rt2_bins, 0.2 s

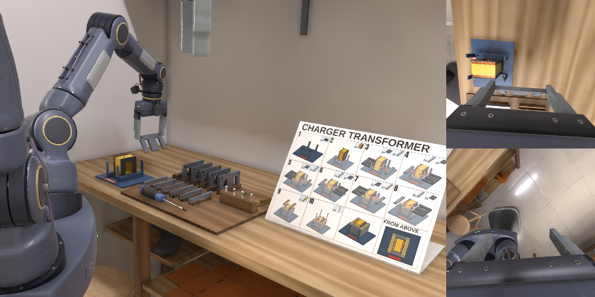R 346 -279 481, 0 0 -100, 0 -100 0, 110. L 323 657 152, -6 7 -100, 81 58 -1, 96. Base. Camera 260 -889 493, 20 95 -25, 98 -20 3

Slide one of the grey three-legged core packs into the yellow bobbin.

0 128 128 128 128 128 128 0 93 148 129 98 106 130 56 128 128 128
